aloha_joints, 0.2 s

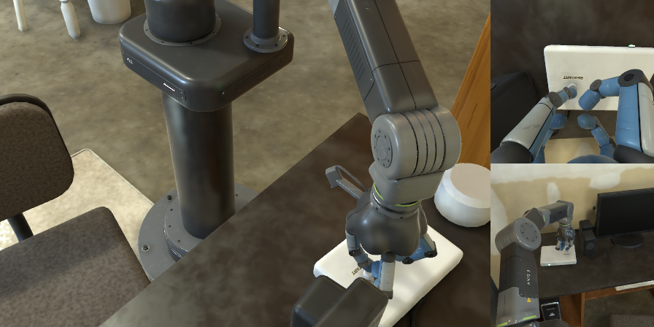R joints 86 -64 138 59 -140 -70 106, 195 612 786, 0 0 -100, -65 76 0, 8, tips 0 0 147, 23 0 108, 0 23 108, -23 0 108. Camera 599 750 1423, -48 -47 -73, -70 72 -1
[1.492, -1.108, 2.404, 1.031, -2.447, -1.226, 1.858, 0.05, 0.000, 0.000, 0.147, 0.023, 0.000, 0.108, 0.000, 0.023, 0.108, -0.023, 0.000, 0.108]

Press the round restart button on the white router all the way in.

[1.502, -1.112, 2.429, 1.034, -2.463, -1.207, 1.863, 0.05, 0.000, 0.000, 0.146, 0.023, 0.000, 0.108, 0.000, 0.023, 0.108, -0.023, 0.000, 0.108]
